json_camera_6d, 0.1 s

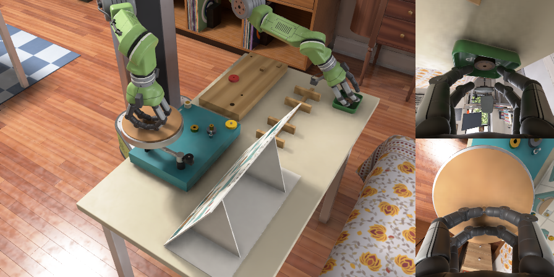R -159 -36 1125, 1 72 69, 98 15 -16, 2, tips 18 -9 131, 18 9 131, -18 6 129, -18 -6 129. L 514 -151 1454, 66 65 38, 26 -67 69, 41, tips 18 29 146, 18 -29 147, -18 -28 147, -18 28 147. Base. Camera 936, -1 -72 -69
{"right": {"position": [-0.159, -0.036, 1.125], "rotation": [0.219, -0.674, 0.705, 0.976, 0.145, -0.164], "gripper": 0.002, "thumb": [0.018, -0.009, 0.131], "index": [0.018, 0.009, 0.131], "middle": [-0.018, 0.006, 0.129], "ring": [-0.018, -0.006, 0.129]}, "left": {"position": [0.514, -0.151, 1.454], "rotation": [-0.708, 0.357, 0.609, 0.258, -0.672, 0.694], "gripper": 0.041, "thumb": [0.018, 0.029, 0.146], "index": [0.018, -0.029, 0.147], "middle": [-0.018, -0.028, 0.147], "ring": [-0.018, 0.028, 0.147]}, "base": [0.000, 0.000, 0.000]}

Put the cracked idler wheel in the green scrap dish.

{"right": {"position": [-0.160, -0.038, 1.124], "rotation": [0.219, -0.676, 0.704, 0.976, 0.145, -0.164], "gripper": 0.000, "thumb": [0.018, 0.000, 0.125], "index": [0.018, -0.007, 0.119], "middle": [-0.018, -0.007, 0.121], "ring": [-0.018, 0.007, 0.121]}, "left": {"position": [0.514, -0.154, 1.453], "rotation": [-0.708, 0.357, 0.609, 0.258, -0.672, 0.694], "gripper": 0.041, "thumb": [0.018, 0.029, 0.146], "index": [0.018, -0.028, 0.147], "middle": [-0.018, -0.028, 0.146], "ring": [-0.018, 0.028, 0.146]}, "base": [0.000, 0.000, 0.000]}
